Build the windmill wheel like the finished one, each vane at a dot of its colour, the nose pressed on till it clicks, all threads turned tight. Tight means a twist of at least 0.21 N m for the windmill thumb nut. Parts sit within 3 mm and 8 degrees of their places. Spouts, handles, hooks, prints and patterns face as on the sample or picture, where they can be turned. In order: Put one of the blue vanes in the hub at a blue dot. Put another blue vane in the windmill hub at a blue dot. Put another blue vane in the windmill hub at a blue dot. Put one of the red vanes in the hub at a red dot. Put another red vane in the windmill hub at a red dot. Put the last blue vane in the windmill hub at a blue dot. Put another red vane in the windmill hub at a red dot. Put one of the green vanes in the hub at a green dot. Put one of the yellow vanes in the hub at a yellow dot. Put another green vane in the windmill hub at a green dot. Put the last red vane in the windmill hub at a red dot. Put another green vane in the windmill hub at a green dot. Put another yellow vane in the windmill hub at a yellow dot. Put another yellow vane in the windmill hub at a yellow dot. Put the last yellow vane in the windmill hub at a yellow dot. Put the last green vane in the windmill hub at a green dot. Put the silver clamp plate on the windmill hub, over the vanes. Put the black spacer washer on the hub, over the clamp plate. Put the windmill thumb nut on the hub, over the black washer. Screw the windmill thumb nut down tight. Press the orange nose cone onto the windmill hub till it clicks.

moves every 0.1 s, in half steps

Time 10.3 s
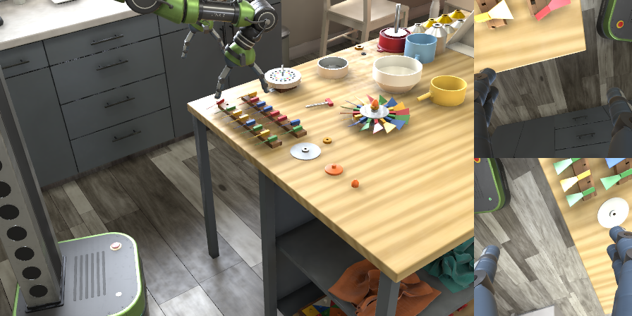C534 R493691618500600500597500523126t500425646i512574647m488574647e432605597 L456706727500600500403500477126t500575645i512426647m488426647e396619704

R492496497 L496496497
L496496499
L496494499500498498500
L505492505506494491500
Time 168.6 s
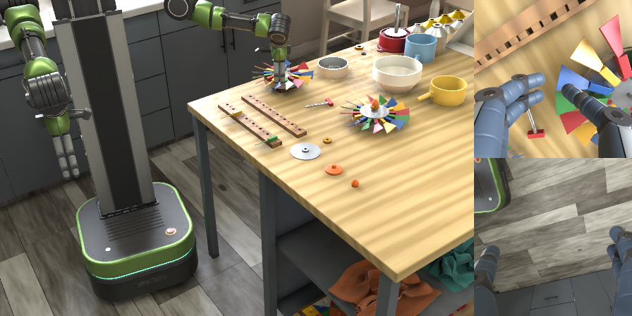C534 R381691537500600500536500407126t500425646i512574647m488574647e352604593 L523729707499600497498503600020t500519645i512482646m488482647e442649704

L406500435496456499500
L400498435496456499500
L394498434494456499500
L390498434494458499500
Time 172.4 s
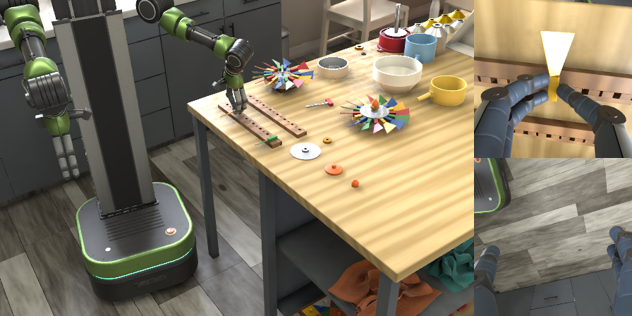C534 R381691537500600500536500407126t500425646i512574647m488574647e352604593 L485741682510599494446510584007t500513645i512488646m488488647e420652707

L495426507503494448500
L500408512502484445500
L514398527495464459500
L528400539486444477500
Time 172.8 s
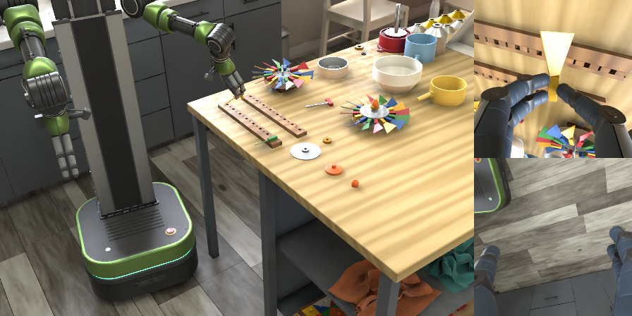C534 R380691537500600500536500407126t500425646i512574647m488574647e352604593 L487725685538593498441526576007t500513645i512488646m488488647e405650717

L541416554475426490500
L548438561470416495500
L551462566468410496500
L551480568468408496500
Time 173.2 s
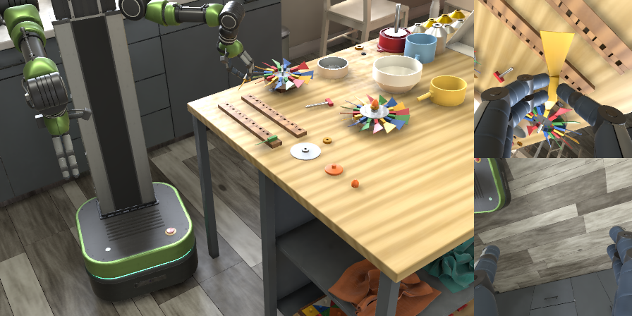C534 R381691537500600500536500407126t500425646i512574647m488574647e352604593 L495714695541591502414538533007t500513645i512488646m488488647e404650712

L549492570468406496500
L549498570468408496500
L549500570468408496500
L551498568468408496500
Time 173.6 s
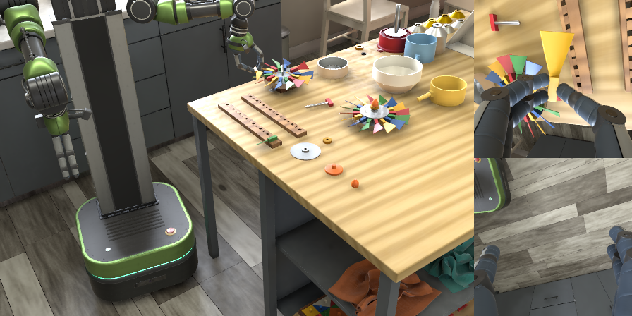C534 R381691537500600500536500407126t500425646i512574647m488574647e352604593 L504714707540591507412541474007t500513645i512488646m488488647e410651707

L551498568468408498500
L551498568468408496500
L549498568468408496500
L549498568468408496500
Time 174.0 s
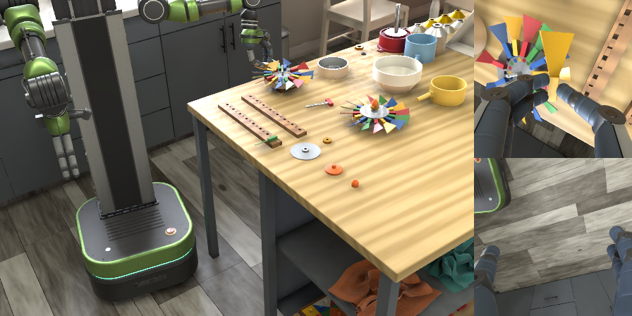C534 R381691537500600500536500407126t500425646i512574647m488574647e352604593 L513714719537592511442532425007t500513645i512488646m488488647e418652707

L549498568468408496500
L551498570468408496500
L549498570466408498500
L551498570466408496500
